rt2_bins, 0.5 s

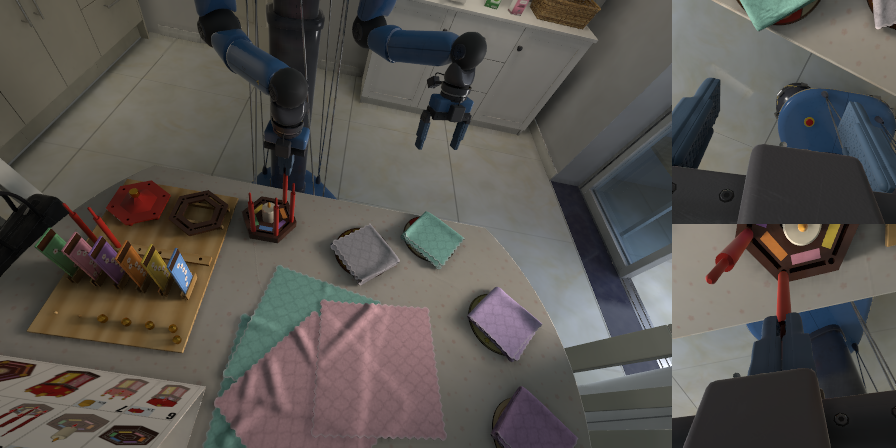R 382 -62 172, 0 0 -100, -32 -95 0, 5. L 365 340 243, 26 0 -97, 0 -100 0, 94. Base. Camera 965 -120 768, -55 22 -81, 16 98 15

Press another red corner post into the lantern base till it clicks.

0 128 128 121 128 128 128 255 128 128 128 128 128 128 0 128 128 128
